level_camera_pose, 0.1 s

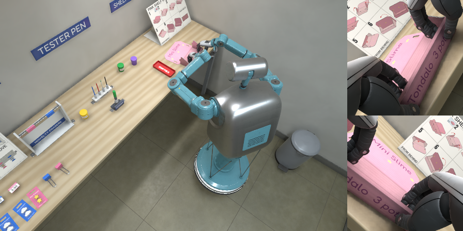R 287 1295 1418, -14 99 9, -82 -17 55, 11, tips 15 44 122, 21 68 125, 4 71 126. L 213 1302 1301, -6 99 9, 54 10 -83, 16, tips 17 -32 124, 21 -67 124, 4 -60 124. Base. Camera 2143, 5 84 53, 100 -5 0
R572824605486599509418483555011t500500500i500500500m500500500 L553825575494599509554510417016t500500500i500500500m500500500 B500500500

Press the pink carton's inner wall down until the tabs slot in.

R572824605498600502417497556000t509527485i500484495m500493498 L553826575507600501554497416001t497475489i500516495m501510496
